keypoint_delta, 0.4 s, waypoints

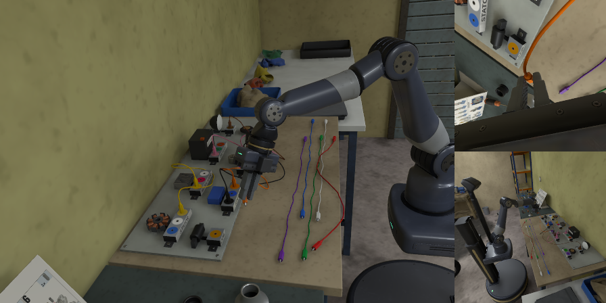R -10 552 802, -36 89 -29, 76 46 46, 12. Base. Camera 684, -5 46 88, 99 11 0

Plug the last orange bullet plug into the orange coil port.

R472499472492505536464491537 B500500500
